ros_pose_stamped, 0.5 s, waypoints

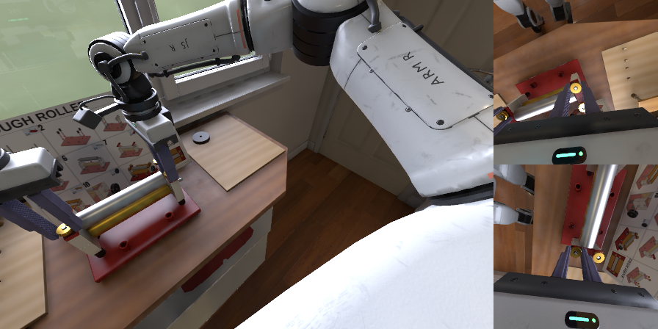R 517 -31 1014, 0 0 -100, 96 27 0, 26. L 469 183 1015, 0 0 -100, 2 100 0, 27. Head -30 45. Camera 141 -41 1363, 61 -35 -71, -50 -87 0
right_pose: {position: {x: 0.5170, y: -0.0311, z: 1.0145}, orientation: {x: 0.604, y: 0.797, z: 0.001, w: 0.000}}
right_gripper: {position: 0.0258}
left_pose: {position: {x: 0.4694, y: 0.1834, z: 1.0146}, orientation: {x: -0.012, y: -1.000, z: -0.001, w: 0.000}}
left_gripper: {position: 0.0267}
head: {pan: -0.522, tilt: 0.785}

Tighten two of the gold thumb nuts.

right_pose: {position: {x: 0.5172, y: -0.0317, z: 1.0145}, orientation: {x: 0.642, y: 0.767, z: 0.001, w: 0.000}}
right_gripper: {position: 0.0000}
left_pose: {position: {x: 0.4692, y: 0.1833, z: 1.0149}, orientation: {x: -0.017, y: -1.000, z: -0.001, w: 0.000}}
left_gripper: {position: 0.0002}
head: {pan: -0.520, tilt: 0.785}
